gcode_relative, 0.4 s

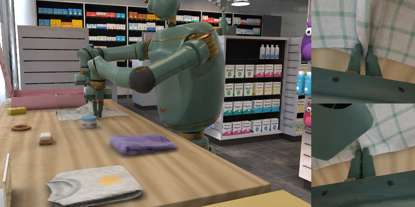R 485 -128 59, 1 8 -100, 100 -4 0, 2. L 474 3 15, 1 -13 -99, -100 3 -1, 10. Base. Camera 794 1306 267, -41 -90 -15, -91 41 1

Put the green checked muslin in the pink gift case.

T1 G91 G1 X0.0 Y0.0 Z0.0 A0.0 B0.0 C0.0 S0.0
T2 G91 G1 X-3.7 Y0.1 Z2.1 A0.5 B0.1 C0.1 S4.6
